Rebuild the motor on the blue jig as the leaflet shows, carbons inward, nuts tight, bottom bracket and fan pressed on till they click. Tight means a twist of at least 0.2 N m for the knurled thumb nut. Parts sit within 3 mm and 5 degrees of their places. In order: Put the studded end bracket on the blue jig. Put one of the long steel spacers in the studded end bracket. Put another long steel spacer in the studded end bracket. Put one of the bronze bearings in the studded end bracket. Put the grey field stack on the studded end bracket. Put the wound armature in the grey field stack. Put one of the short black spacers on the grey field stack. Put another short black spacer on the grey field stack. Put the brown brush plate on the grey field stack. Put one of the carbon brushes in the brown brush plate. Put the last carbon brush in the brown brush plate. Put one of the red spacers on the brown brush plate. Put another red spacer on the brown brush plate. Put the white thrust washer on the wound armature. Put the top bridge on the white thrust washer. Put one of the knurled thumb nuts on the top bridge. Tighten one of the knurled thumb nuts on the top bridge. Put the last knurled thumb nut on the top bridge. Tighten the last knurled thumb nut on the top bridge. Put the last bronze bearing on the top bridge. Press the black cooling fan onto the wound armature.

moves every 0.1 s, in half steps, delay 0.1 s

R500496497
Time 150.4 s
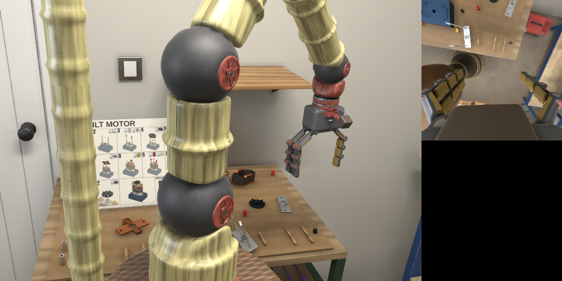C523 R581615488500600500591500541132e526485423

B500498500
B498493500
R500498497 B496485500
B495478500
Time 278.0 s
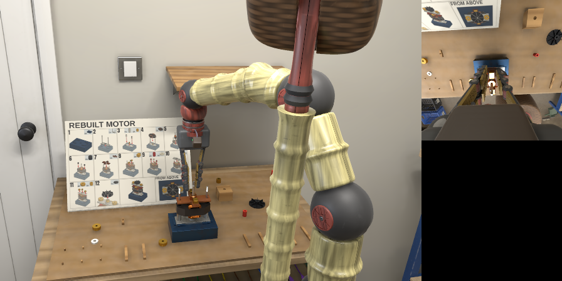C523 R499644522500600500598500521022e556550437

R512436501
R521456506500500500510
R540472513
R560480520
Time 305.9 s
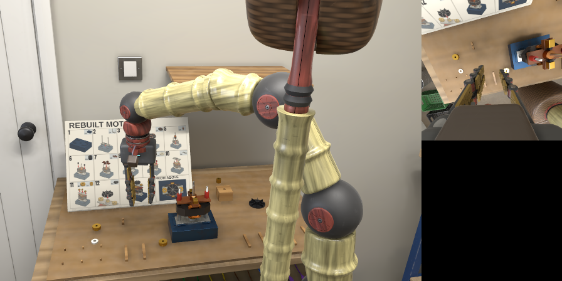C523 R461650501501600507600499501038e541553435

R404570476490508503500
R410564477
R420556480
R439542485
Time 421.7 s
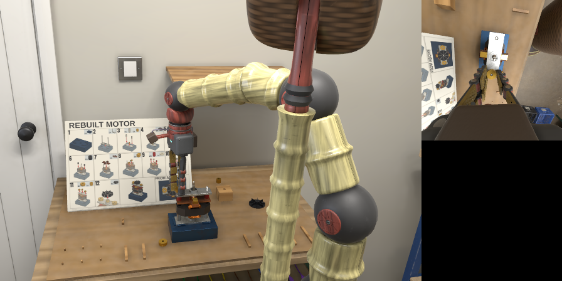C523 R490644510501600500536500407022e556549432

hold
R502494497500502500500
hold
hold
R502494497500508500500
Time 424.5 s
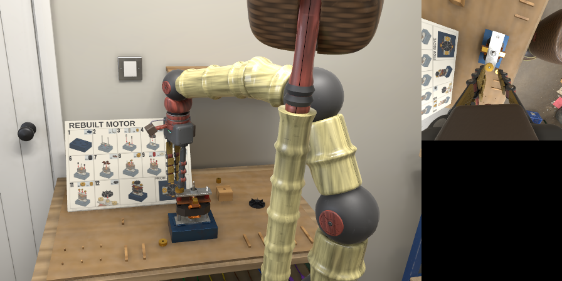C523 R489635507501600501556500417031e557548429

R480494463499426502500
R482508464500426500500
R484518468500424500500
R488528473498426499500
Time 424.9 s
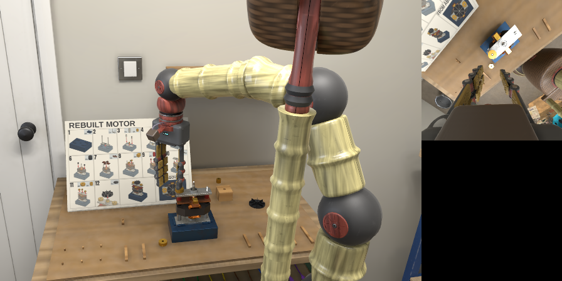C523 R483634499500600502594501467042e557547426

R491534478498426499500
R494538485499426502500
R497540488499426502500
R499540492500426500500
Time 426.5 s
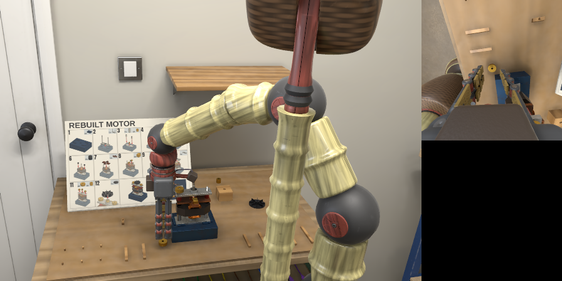C523 R480669494500600500482500598042e550552432

hold
hold
R503496500
R503498500500500500494
R502508501
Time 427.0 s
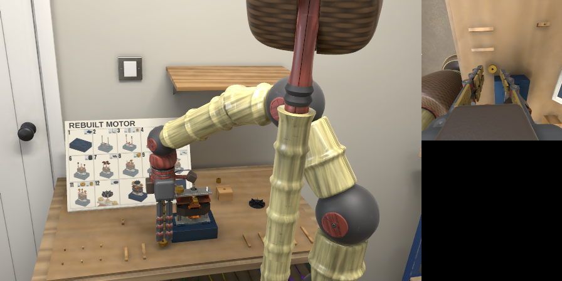C523 R480670494500600500478500598042e550552432

R500518500
R499528502
R500530500
R500524500
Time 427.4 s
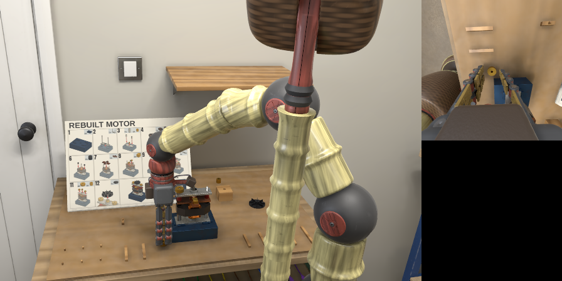C523 R479675494500600500478500598037e548553433

R503514500500500503479
R504506498
hold
hold
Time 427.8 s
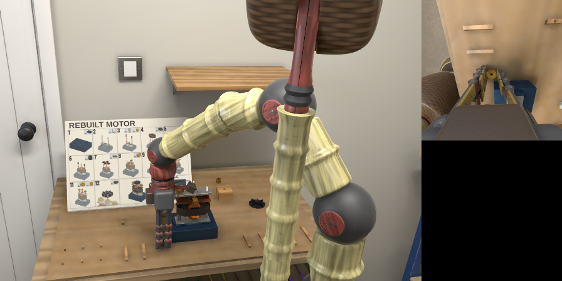C523 R479678494499600500478500598023e547554435

hold
hold
R503492500
R503478500500500500490
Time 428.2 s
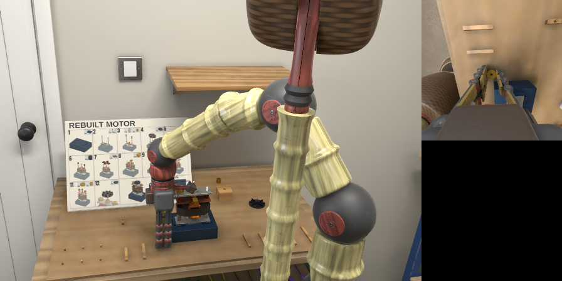C523 R479678494499600500478500598023e547554434

R503456500
R506424499
R510396500
R519378504
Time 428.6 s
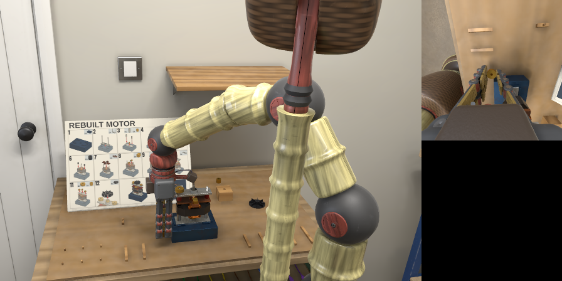C523 R480667494499600500478499598023e550552432

R528374509
R543386512
R559402521
R574418538
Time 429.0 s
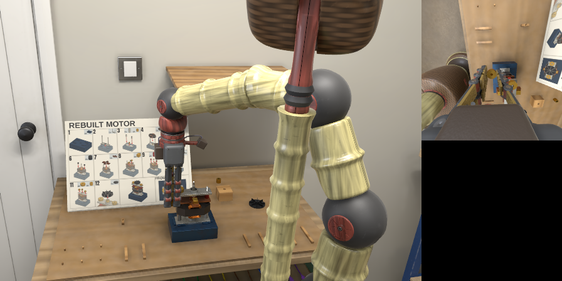C523 R489640497499600500478499598022e561547424

R584430555
R579456564
R568480566
R548500553
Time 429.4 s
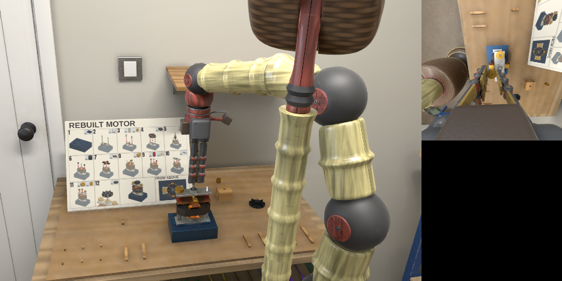C523 R503630507498600500478500598022e565546423

R529510539
R514508521
hold
hold
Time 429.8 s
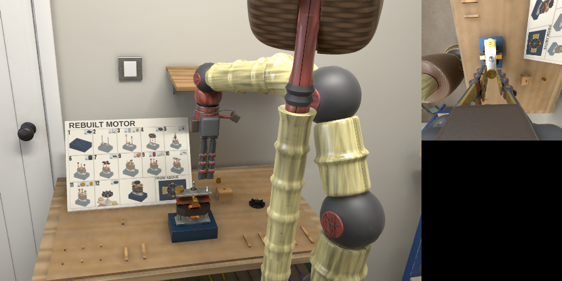C523 R508632515499600500478500598022e564546427

hold
R508514499
R513530500
R513532502501500498500
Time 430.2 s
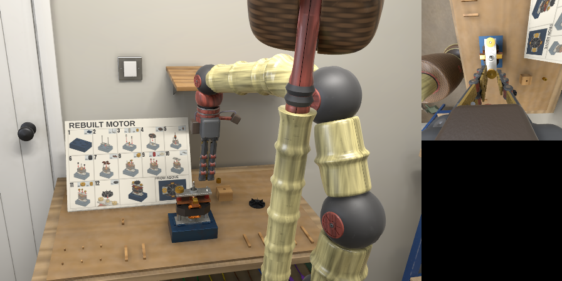C523 R509634514500600500478500598022e564546427

R509522502501504498500
R506514499500526500500
R504508498500548500500
R504502498500558500500
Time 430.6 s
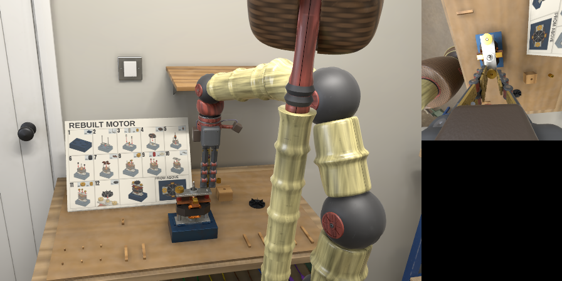C523 R510639515500600500491500600022e564547427

R503502500502562501500
R503502500502562501500
R503502500500558500500
R503498500500536500500
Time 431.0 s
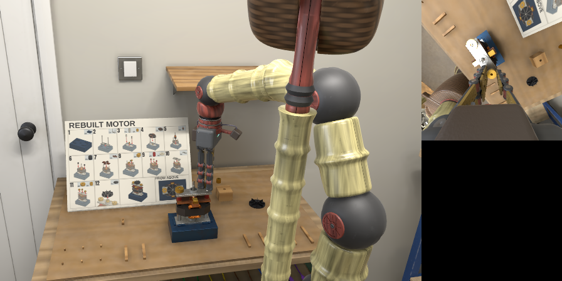C523 R511641515500600501536499593022e564547427

hold
hold
hold
R503500500500548500500
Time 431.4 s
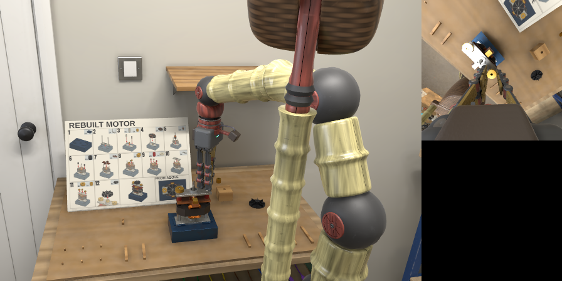C523 R511641515500600501546499589022e564547428

R504502498500598500500
R504504498502616501500
R504504498500616503500
R504502498499616502500
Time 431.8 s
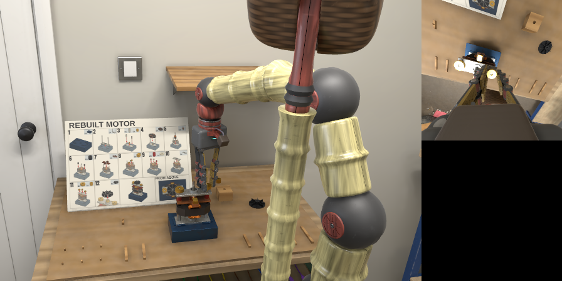C523 R511641515500600501591499541022e564547428

R504502498500614500500
R504502495500614500500
R504502495500616500500
R504502495499616502500
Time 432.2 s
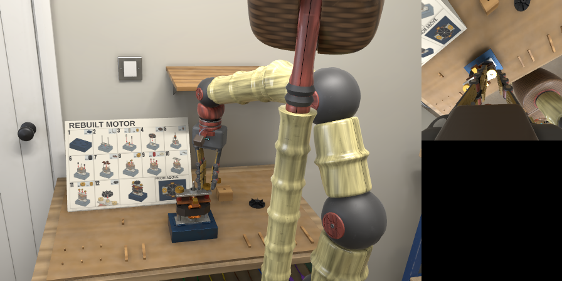C523 R511642515500600501590500457022e564547428

R504502495499616502500
R502502497500616500500
R501502496500616500500
R501502496500614500500
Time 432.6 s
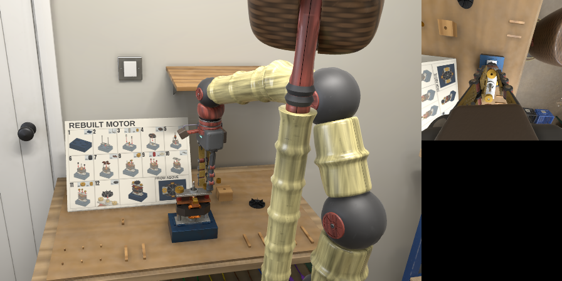C523 R511642515501600501515500401022e563547428

R501502496502614501500
R501502496502616501500
R501502496499608502500
R502502497499568502500
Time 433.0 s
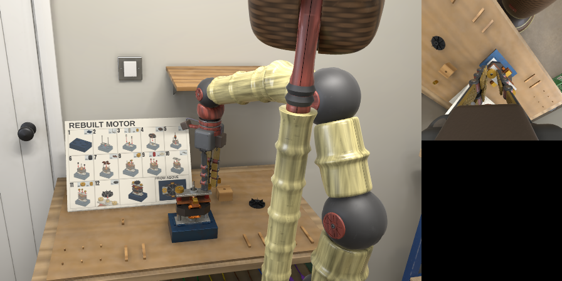C523 R511642515500600501444501417022e564547427

hold
R502502497500504500500
hold
hold
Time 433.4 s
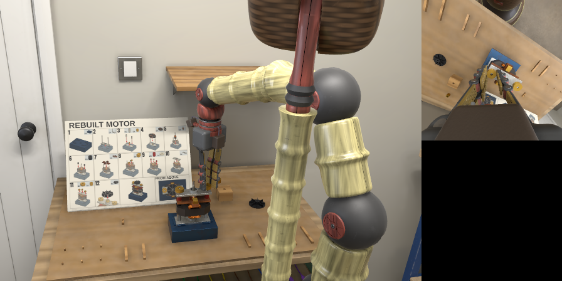C523 R511642515500600501429501430022e564547427

R502502497500498500510
R502502497500498500508
hold
hold
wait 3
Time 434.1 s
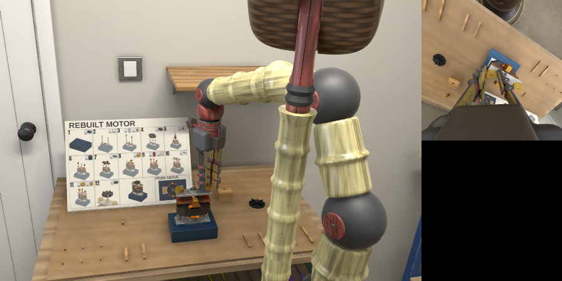C523 R511642514500600501429501430030e564547427

R503492500
R503490500500492500500
R503492500500452500500
R504496498500406500500
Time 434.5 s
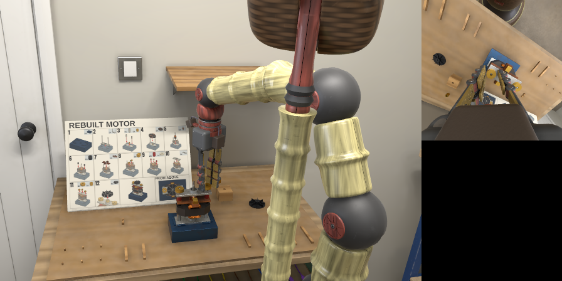C523 R511642514500600501430501428030e564547427

R504496498500386500500
R503496500498382499500
R503498500498380499500
R503498500500380500500
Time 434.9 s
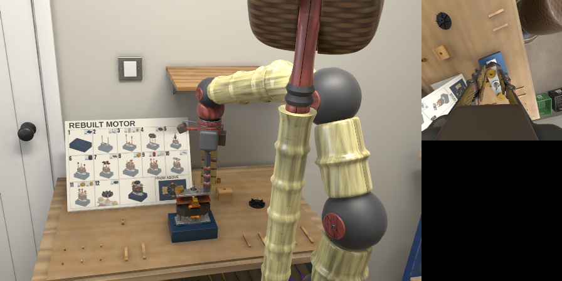C523 R511641514500600501500501400030e564547427

R503496500500382500500
R503496500498382499500
R503498500498380499500
R503498502500380500500
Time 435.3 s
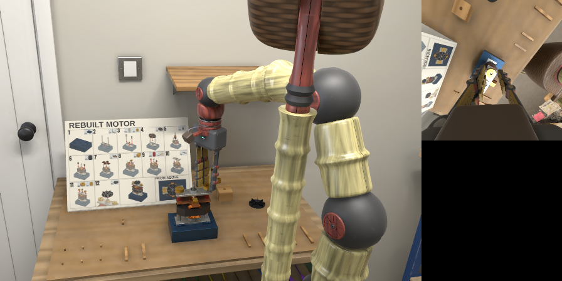C523 R511641514501600501578500437030e564547427

R503496500500382500500
R503496500500382500500
R503496500498382499500
R503498500498382499500
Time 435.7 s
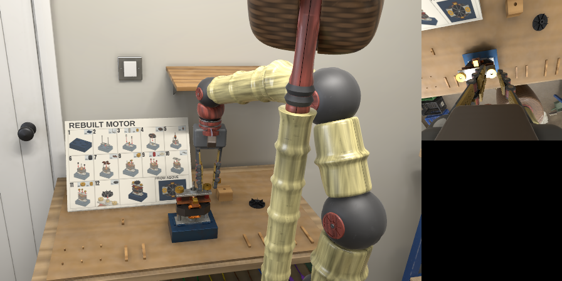C523 R511641515500600501595500532030e564547428

R500498500500380500500
R501498498500380500500
R501496498500382500500
R501496498500382500500
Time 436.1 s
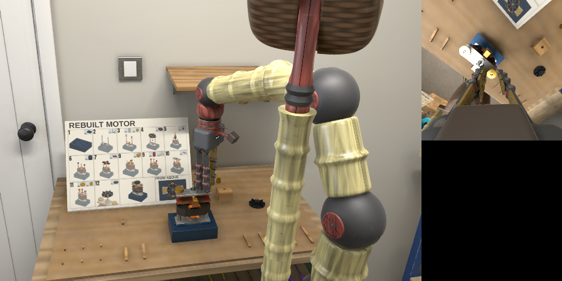C523 R511641515500600501545499589030e563547428

R503496500500380500500
R504498498500380500500
R502498497500382500500
R501496498500382500500
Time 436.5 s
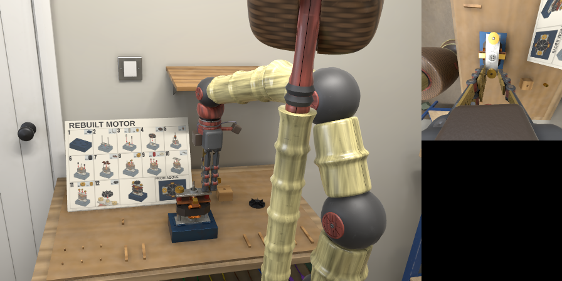C523 R511641515500600501459499591030e564547428

R501496498498382499500
R504498498500382500500
R504498498500380500500
R504496498500388500484
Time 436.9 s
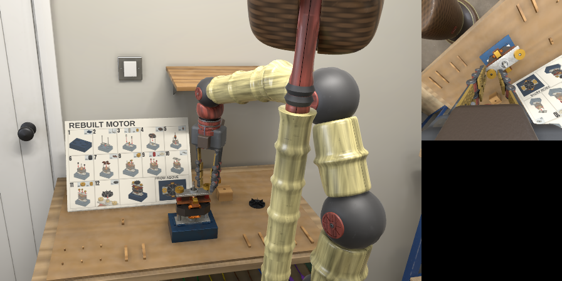C523 R510642515500600500403500526030e563547428

R501496498500430500500
hold
hold
R504496498500500500500
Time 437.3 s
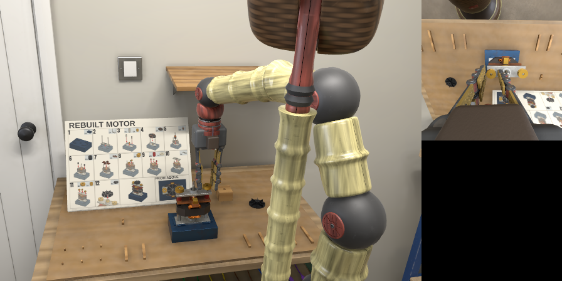C523 R510641514500600500404500473030e563547428

hold
R501496498
hold
hold
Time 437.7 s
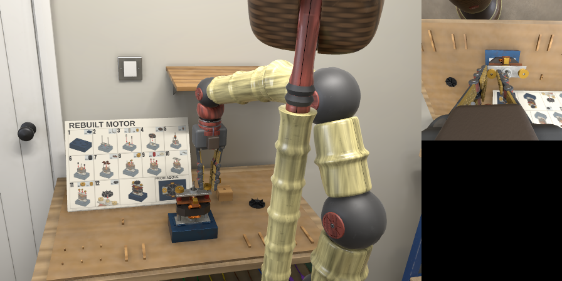C523 R511641515501600500404501473023e564547427

hold
R501496498500508500500
R501496498502550501500
R501496498502594501500
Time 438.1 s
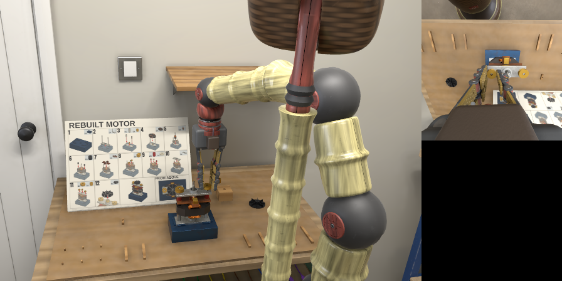C523 R511641515501600500403501475023e563547428

R500496500500614500500
R500496500499618502500
R502496501500620503500
R503496500502620501500
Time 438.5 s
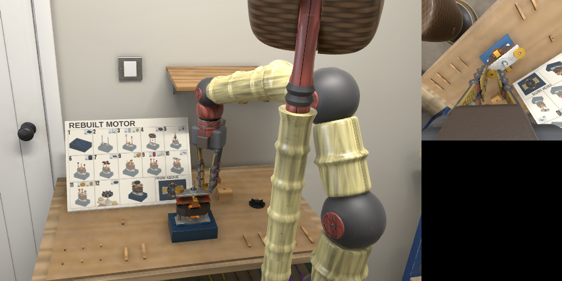C523 R510642515501600500413500550023e563547428

R503496500502618501500
R503496500502618501500
R503496500500620500500
R503496500500620500500
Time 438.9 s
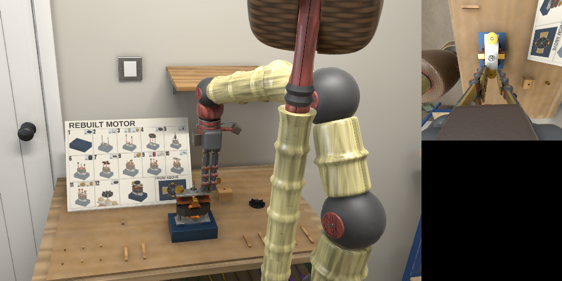C523 R510642515500600501484499599023e563547428

R504496498502618501500
R504496498502618501500
R504498498502620501500
R504498498500620500500
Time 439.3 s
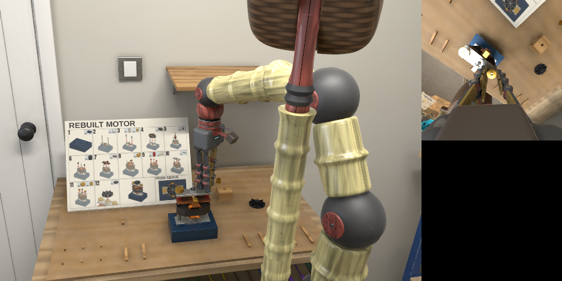C523 R511642515500600501567499574023e563547428

R504498498500618500500
R505498496500618500500
R505498496502620501500
R504498495502620501500
